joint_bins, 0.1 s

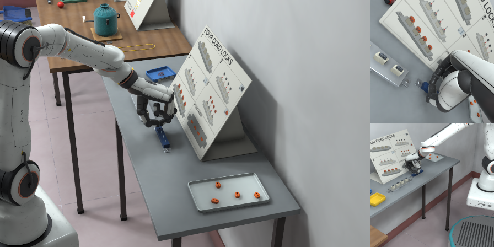R joints -25 8 117 -69 52 64, 597 113 25, 0 -22 -98, 94 -33 7, 0, tips 24 58 154, 27 74 157, 9 64 89, -15 61 79, -32 59 72. Torso joints 342. Base. Camera -268 -1226 1077, 49 68 -55, 82 -58 1

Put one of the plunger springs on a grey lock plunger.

128 128 128 128 128 128 1 128 128 128 128 128 128 128 128 128 128 128 128 128 128 128 128 128 128 128
